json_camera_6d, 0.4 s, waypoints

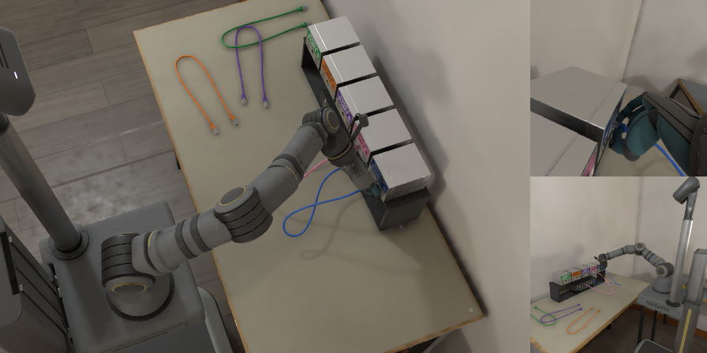R 253 19 1568, 49 25 83, 30 85 -43, 2, tips 11 29 90, 15 49 92, 5 37 53. Base. Camera 2351, 2 -45 -89
{"arm": {"position": [0.253, 0.019, 1.568], "rotation": [0.819, -0.460, -0.344, 0.296, 0.851, -0.434], "gripper": 0.002, "thumb": [0.011, 0.029, 0.090], "index": [0.015, 0.049, 0.092], "middle": [0.005, 0.037, 0.053]}, "base": [0.000, 0.000, 0.000]}

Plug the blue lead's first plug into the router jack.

{"arm": {"position": [0.251, 0.021, 1.567], "rotation": [0.817, -0.462, -0.346, 0.298, 0.851, -0.432], "gripper": 0.000, "thumb": [0.021, 0.055, 0.071], "index": [0.022, 0.022, 0.065], "middle": [0.005, 0.037, 0.054]}, "base": [0.000, 0.000, 0.000]}
